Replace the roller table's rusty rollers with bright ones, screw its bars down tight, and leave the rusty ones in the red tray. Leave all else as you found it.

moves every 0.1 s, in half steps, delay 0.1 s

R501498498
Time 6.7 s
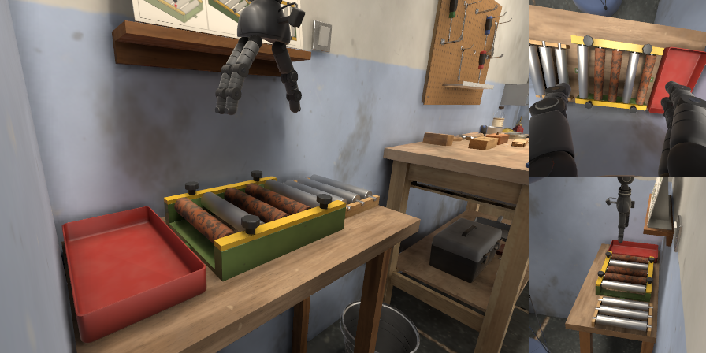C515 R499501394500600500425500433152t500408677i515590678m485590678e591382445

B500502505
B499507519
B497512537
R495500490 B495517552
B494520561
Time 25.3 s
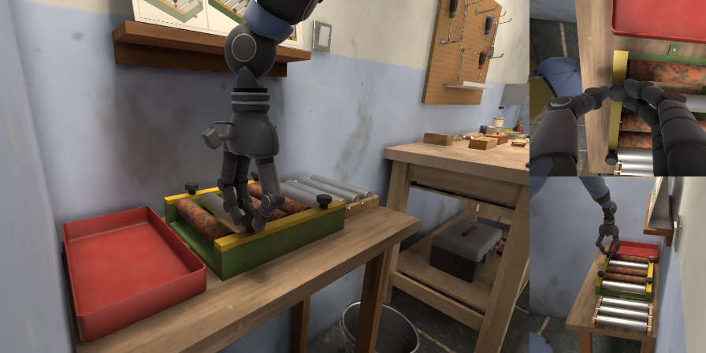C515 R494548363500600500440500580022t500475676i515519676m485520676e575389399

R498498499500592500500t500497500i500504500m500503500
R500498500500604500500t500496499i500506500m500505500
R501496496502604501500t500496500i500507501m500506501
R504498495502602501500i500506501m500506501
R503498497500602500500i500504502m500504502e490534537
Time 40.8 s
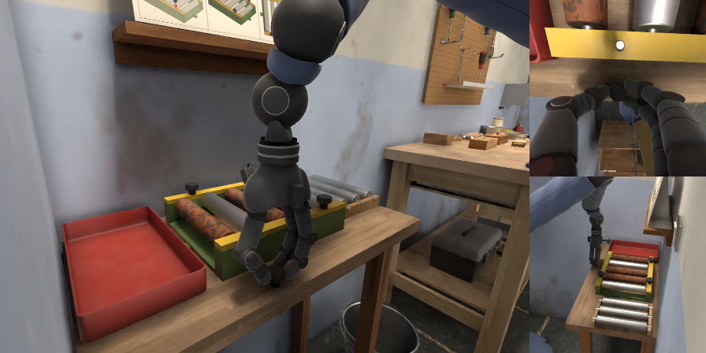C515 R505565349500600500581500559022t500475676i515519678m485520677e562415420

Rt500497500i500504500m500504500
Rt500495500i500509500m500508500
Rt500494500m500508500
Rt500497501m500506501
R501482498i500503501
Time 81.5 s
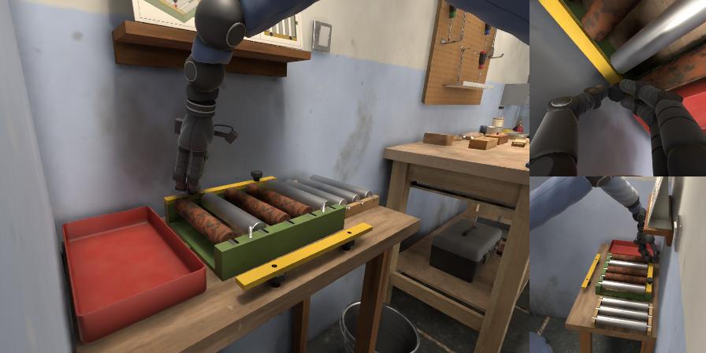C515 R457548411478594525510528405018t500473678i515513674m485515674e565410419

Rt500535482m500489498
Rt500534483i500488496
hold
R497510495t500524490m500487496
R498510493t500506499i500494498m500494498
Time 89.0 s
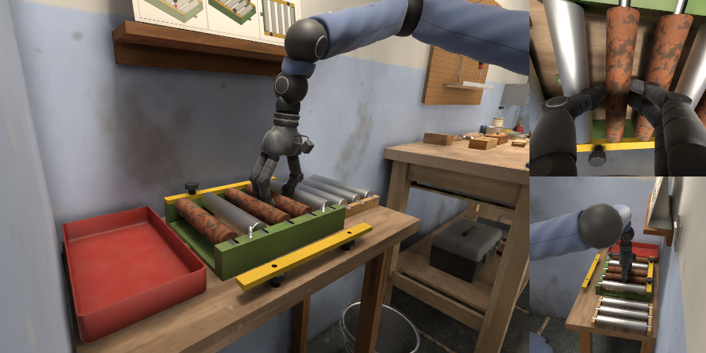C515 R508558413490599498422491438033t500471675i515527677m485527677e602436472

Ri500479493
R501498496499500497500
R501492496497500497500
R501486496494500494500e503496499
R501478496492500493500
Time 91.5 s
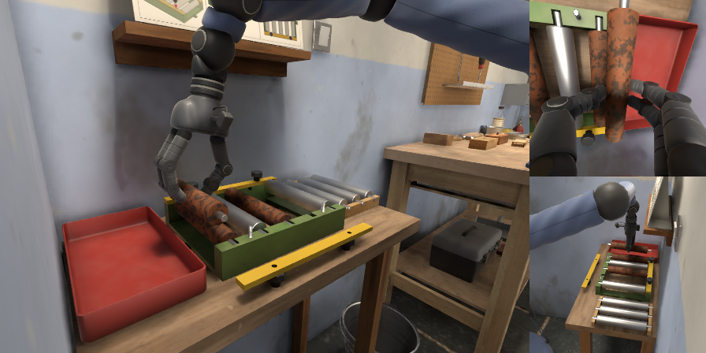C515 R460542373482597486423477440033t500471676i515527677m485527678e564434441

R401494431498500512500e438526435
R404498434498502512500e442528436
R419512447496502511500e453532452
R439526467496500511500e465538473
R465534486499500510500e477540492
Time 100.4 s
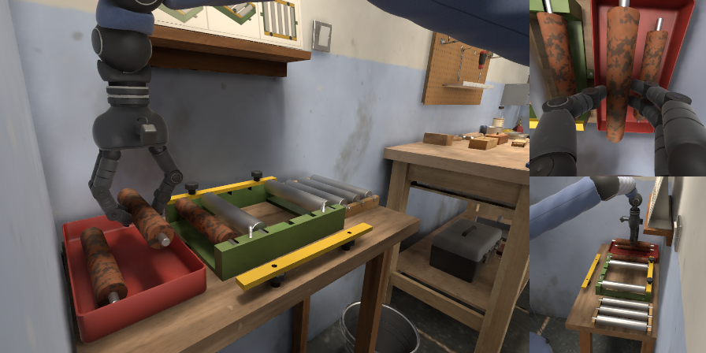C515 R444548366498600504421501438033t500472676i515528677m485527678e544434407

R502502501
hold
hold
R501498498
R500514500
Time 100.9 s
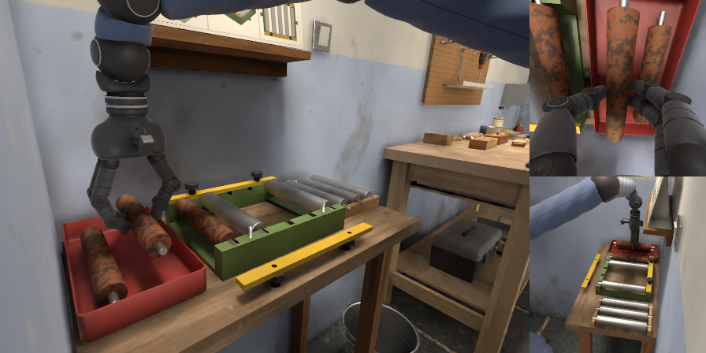C515 R444550366497600504421500438033t500472676i515528677m485527678e544435408

R498534499
R498548499
R501550498
R501538498
R503526499t500520493i500483495m500484495
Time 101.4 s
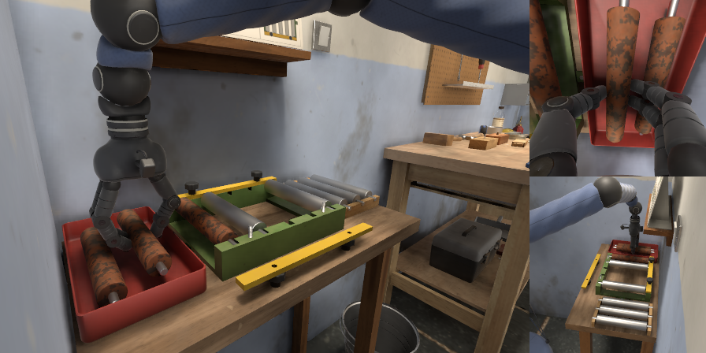C515 R443562366497600504421500438033t500472676i515528677m485527678e541442409

R503510499t500507498i500494499m500494499
R503502499t500499500i500501500m500501500
R501498498502498501500t500498500i500502500m500502500
Rt500498500i500503500m500503500
Ri500503500
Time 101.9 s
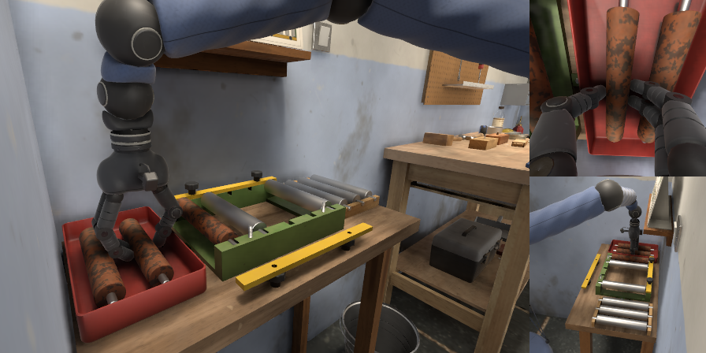C515 R444564366496600504422500438038t500469676i515529678m485529678e541443410

Rt500499500m500502500
R501500498
Ri500502500
hold
Ri500500499
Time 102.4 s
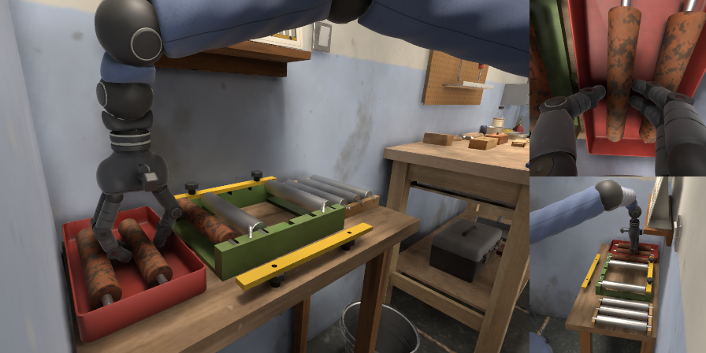C515 R443564366497600504422500438041t500468676i515532678m485532678e541444409

Ri500499500
hold
R501494498t500499499
R501476496e503488492
R504454495t500499500e507474492
R506424496t500499501i500501500m500501500e513460492
R513408500t500498501m500499500e523452499
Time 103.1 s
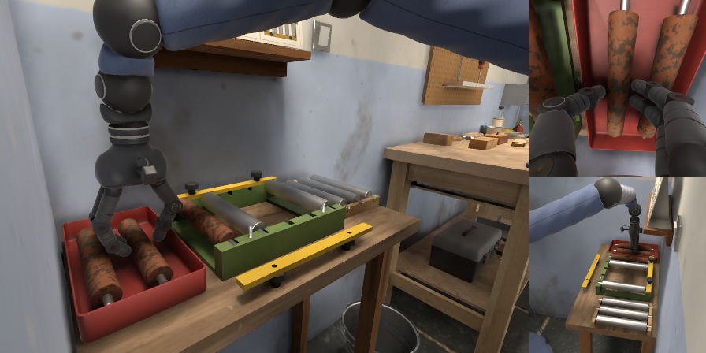C515 R444555366496600504422500438042t500467676i515532678m485532678e543437409

R540420520497500501500t500502500i500498500m500497500e540454539
R568446542494500504500t500499500i500501500m500499500e560464586
R584474562494502506500t500503500i500498500m500498500e573478614
R589496566494500506500t500500501i500500501m500501500e575494616
R579520554494500504500e559514600
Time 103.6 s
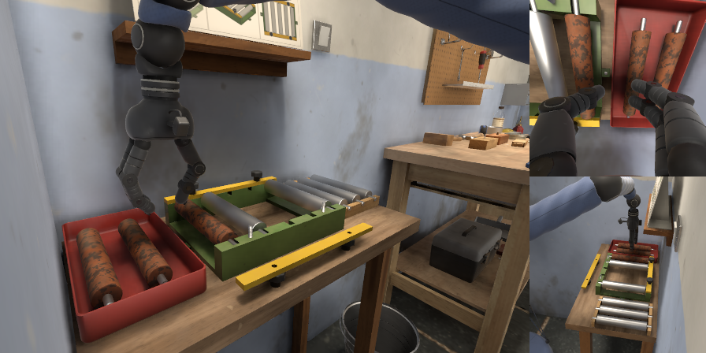C515 R461543377491600501422494438040t500468676i515531678m485530678e560428430

R559540539495500503500t500499500e539526577
R530554518
R509554503
R501544496i500500499
R501528498t500504500i500494499m500496500
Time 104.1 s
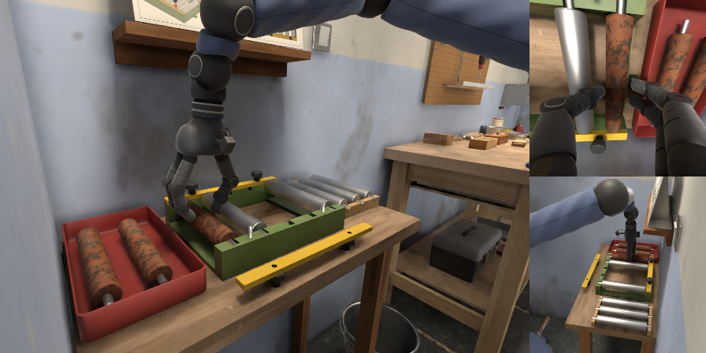C515 R468556382490599499422491438042t500467677i515531678m485531678e564435441

R503512499t500511500i500493500m500489500
R503506499t500502500i500499500m500499500
Rt500509496i500493497m500494497
Rt500520492i500484494m500485494
Rt500526489i500478492m500479492
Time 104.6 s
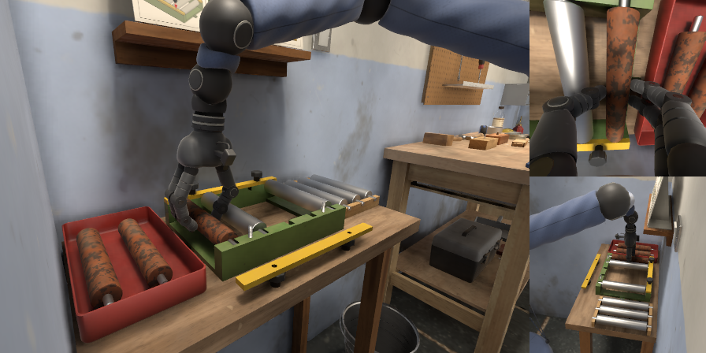C515 R469558383490600499422491438035t500471676i515528678m485528678e563436441

Rm500480493
Rt500527489i500478493m500478493
R501494498498500499500
R501488498495500496500
R501482498492500493500
R501476496490500492500
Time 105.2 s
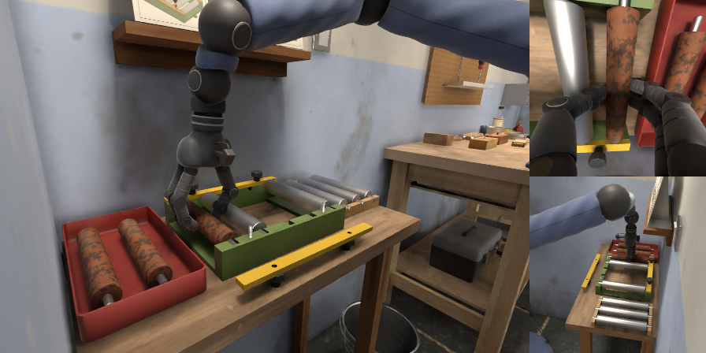C515 R469557383493600495422492439033t500472676i515527677m485527677e564437442

R501476498488500492500e504502506
R501476498490500492500
R504480495493500496500
R508488490497500497500
R512492483
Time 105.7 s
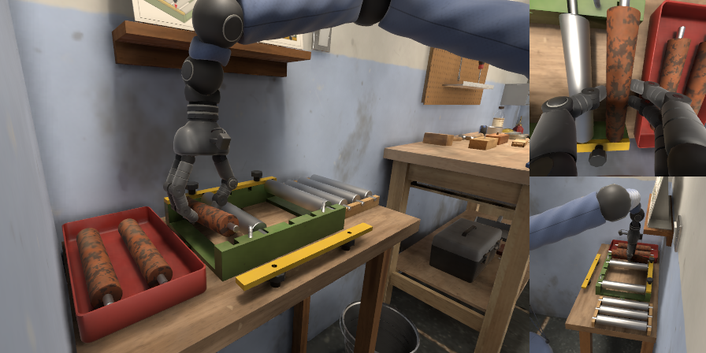C515 R470553382498599488421491439033t500472676i515527677m485528677e565437443

R513488479
R513472481502500501500
R504454482503500503500
R476444471506500506500
R443448457510500508500e464470431
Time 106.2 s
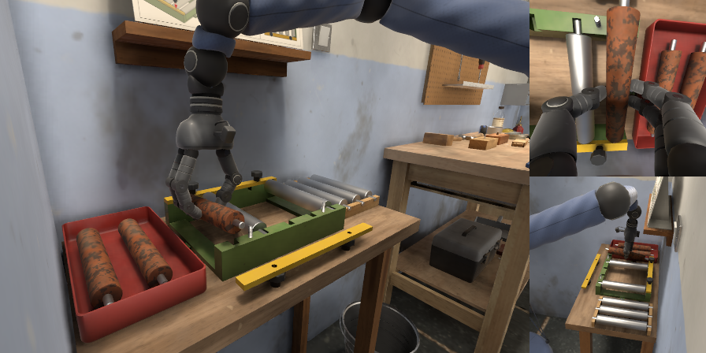C515 R470546377496599490421491439033t500472676i515527677m485527677e565432440

R414466443509500505500e441484406
R401484437507500504500e431502398
R400494441505500504500e433514399
R408496448504500506500e440518404
R423502459504500506500e450522418
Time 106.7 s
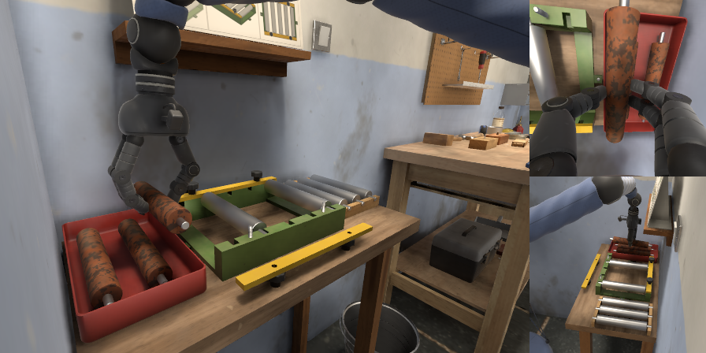C515 R447542364493600495422492438033t500472676i515527677m485527677e549432414

R439508469504500506500
R461514485504500506500
R480516497
R494508504
R499500502
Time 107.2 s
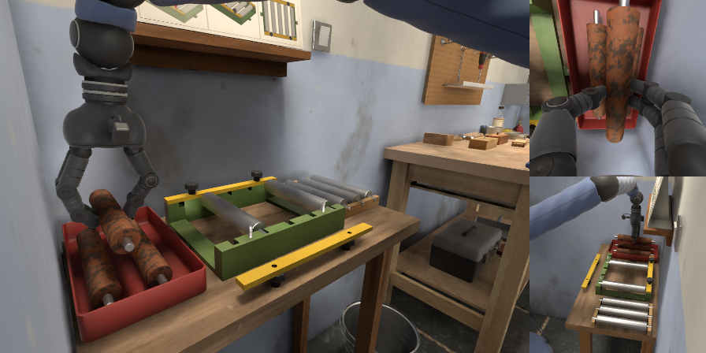C515 R435546360491600498422492438033t500472676i515527677m485527677e542436405

hold
hold
R503506499504500495500
R504518499510500491500
R503532497510500491500
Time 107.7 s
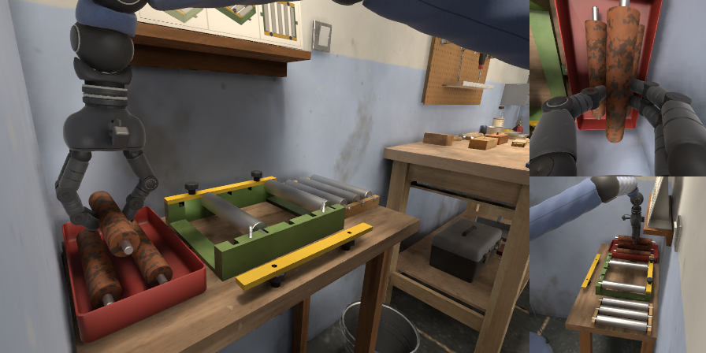C515 R435549360494600501422496438033t500472676i515527677m485527677e540437401

R503536497506500494500
R503532499
R503522499t500520493i500483495m500483495
R503508499t500507498i500494499m500494499
R503500499t500499500i500501500m500501500
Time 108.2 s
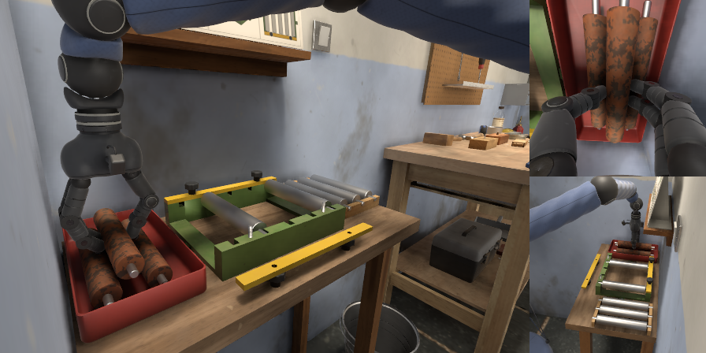C515 R435557360497600504422500438034t500471676i515527677m485528678e537442399

Rt500498500i500502500m500502500
Rt500498500i500503500m500503500
Rt500497500i500504500m500504500
Rt500497500
Ri500502500
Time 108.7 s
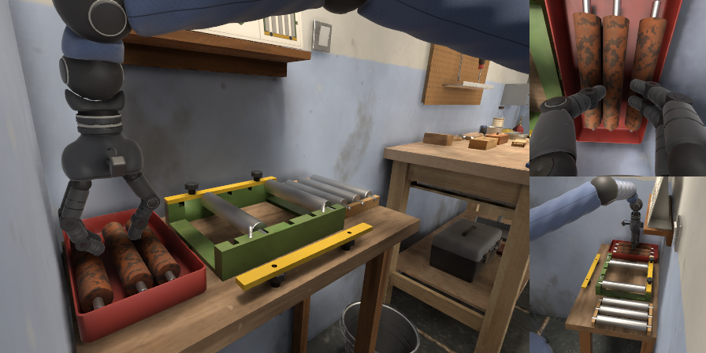C515 R435557360497600504422500438041t500468676i515531678m485531678e537442399

Rm500501500
hold
hold
hold
hold
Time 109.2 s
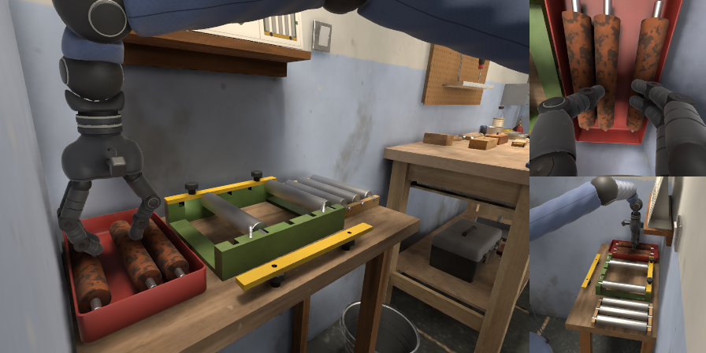C515 R435557360497600504422500438044t500466676i515532678m485532678e537442399

R503476497t500499500e500486487
R507452498
R525430513
R548428533497500501500i500502500m500501500
R569450557497500503500
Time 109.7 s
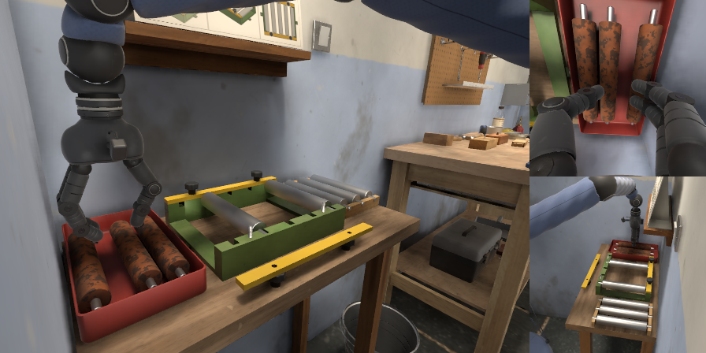C515 R440545363496600503422499438045t500466676i515533678m485533678e543433404

R587480574496500505500e566474617
R594496578495500503500e575482622
R594496576495500503500e578488619
R595498575497500503500e580494614
R594498576497500503500e586498607
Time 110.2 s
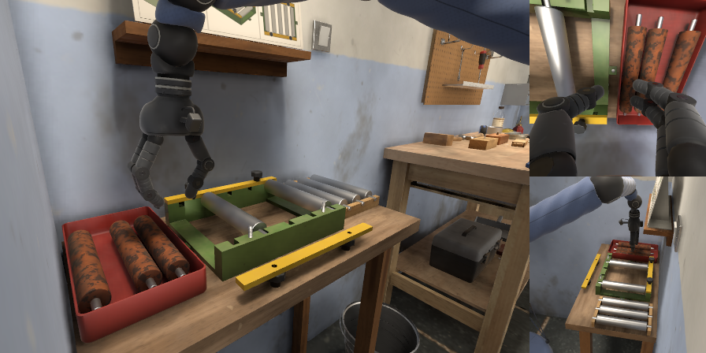C515 R462542381491600500422493438046t500466676i515534678m485533678e565426435

R594498576495500503500e590502602
R594498576495500503500e596504598
R593498576495500503500e598506592
R593498576497500503500e601510587
R593498576497500503500e607512583
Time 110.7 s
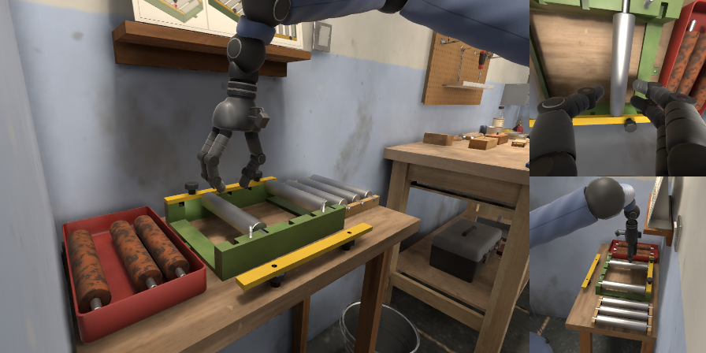C515 R487542401486599496422487438046t500466676i515534678m485533678e592427461

R593498574497500503500e611516578
R593496576497500503500e617518573
R593498576495500503500e619520566
R593498576495498503500e625526561
R593496574496498505500e629530556
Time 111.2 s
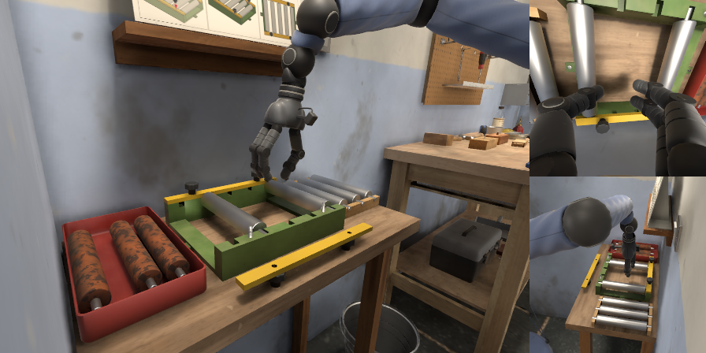C515 R512542421482598492423481439046t500466676i515534678m485533678e625431479

R593498574497500503500e631534551
R593498574497500503500e631538542
R593498576497500503500e635544537
R594498576497500503500e636548529
R593498576497500503500e636554523
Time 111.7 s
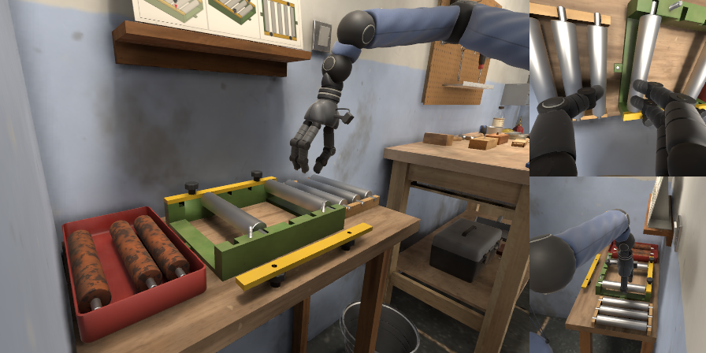C515 R540542444476596488425474439046t500466676i515534678m485533678e661441489

R591498573497500503500e632558515
R588498572497500503500e626560509
R581504566497500503500e611564504
R564520549497500501500e582558502
R540534531e550542502
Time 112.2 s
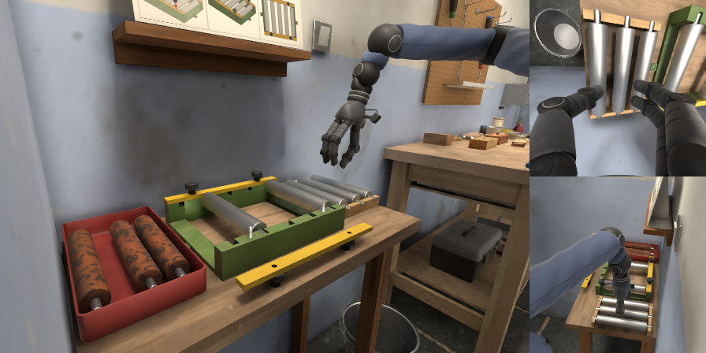C515 R560543460472595485426469440046t500466676i515534678m485533678e692457491

R518536515e520526503
R505528504e509514503
R501514498
hold
hold
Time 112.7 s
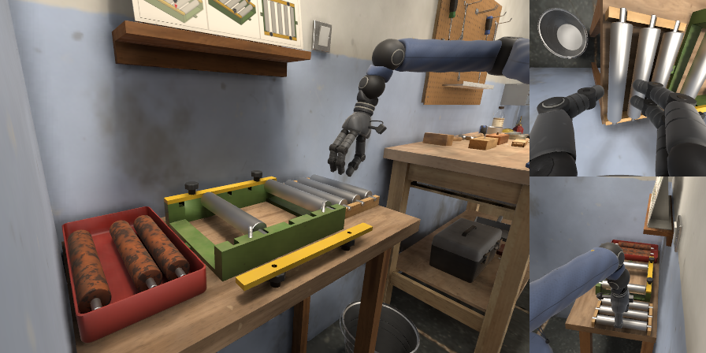C515 R564551464473595485426469440046t500466676i515534678m485533678e695460491

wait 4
R499496497
hold
hold
hold
R496514492501500498500
R491534489503502497500
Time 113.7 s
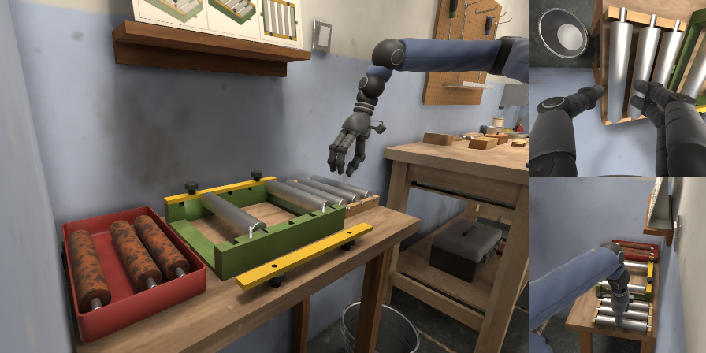C515 R563553463474595485426470440046t500466676i515534678m485533678e693460492

R487546487503502497500e471518509
R487546487503500499500e473530510
R491536490
R494524494t500503500i500496500m500496500
R497512495t500511500i500489500m500488500
